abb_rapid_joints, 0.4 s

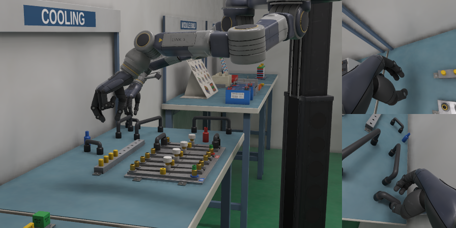R joints 72 70 -93 28 122 -74 -100, 448 -570 72, 0 0 -100, 70 72 0, 26, tips 15 27 124, 24 67 126, 6 68 125, -10 40 66, -21 40 59. L joints 40 78 -90 81 51 -61 48, 622 186 198, 0 0 -100, -100 1 0, 26, tips 15 -26 124, 24 -67 126, 7 -68 126, -9 -40 65, -22 -38 59. Torso joints 672. Base. Camera 743 1504 440, -22 -96 -18, -97 22 0
T_ROB_R: MoveAbsJ [71.5,70.4,-92.8,27.9,122.0,-74.0,-99.7], vmax, fine, tool0;
T_ROB_R: g_MoveTo 25.6;
T_ROB_R: Set_thumb [14.6,26.8,124.2];
T_ROB_R: Set_index [23.8,67.2,125.7];
T_ROB_R: Set_middle [6.1,67.7,125.1];
T_ROB_R: Set_ring [-9.8,40.0,65.8];
T_ROB_R: Set_little [-21.2,39.5,59.1];
T_ROB_L: MoveAbsJ [40.0,78.3,-90.1,81.0,51.4,-61.1,48.2], vmax, fine, tool0;
T_ROB_L: g_MoveTo 26.4;
T_ROB_L: Set_thumb [15.1,-25.9,124.4];
T_ROB_L: Set_index [24.0,-67.0,125.7];
T_ROB_L: Set_middle [6.8,-67.5,125.5];
T_ROB_L: Set_ring [-9.5,-39.9,65.4];
T_ROB_L: Set_little [-21.5,-38.5,59.2];
Set_torso [672.0];
Set_base [0.0,0.0,0.0];

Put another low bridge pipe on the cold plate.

T_ROB_R: MoveAbsJ [70.7,69.8,-92.4,26.3,121.8,-73.9,-100.6], vmax, fine, tool0;
T_ROB_R: Set_thumb [14.7,26.8,124.3];
T_ROB_R: Set_index [23.8,67.3,125.7];
T_ROB_R: Set_ring [-9.9,40.0,65.4];
T_ROB_R: Set_little [-21.8,39.6,58.6];
T_ROB_L: Set_thumb [15.3,-26.7,124.4];
T_ROB_L: Set_middle [6.8,-67.6,125.5];
T_ROB_L: Set_ring [-9.5,-39.9,65.2];
T_ROB_L: Set_little [-21.2,-38.4,58.7];
Set_base [0.1,0.0,0.0];
